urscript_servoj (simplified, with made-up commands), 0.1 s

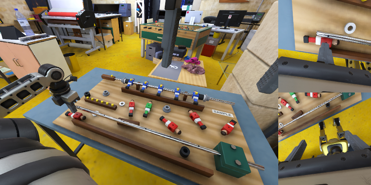R joints 139 8 -88 91 -41 97 -94, 277 37 417, 0 0 -100, 0 -100 0, 110. L joints -47 58 53 114 71 -99 8, 240 513 79, 2 0 -100, 17 -98 0, 0. Torso joints 398. Base. Head 33 39. Camera 112 46 483, 65 42 -63, 54 -84 0
right: servoj([2.4251, 0.1452, -1.5424, 1.5820, -0.7184, 1.6896, -1.6377])
right: rq_move(0)
left: servoj([-0.8150, 1.0096, 0.9245, 1.9956, 1.2351, -1.7287, 0.1347])
left: rq_move(255)
set_torso([0.398])
set_base([0.000, 0.000, 0.0000])
set_head([0.5680, 0.6810])

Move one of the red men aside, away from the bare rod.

left: servoj([-0.8316, 0.9595, 1.0051, 1.9916, 1.2552, -1.7054, -0.1439])
set_base([0.000, 0.000, -0.0001])
set_head([0.5686, 0.6791])
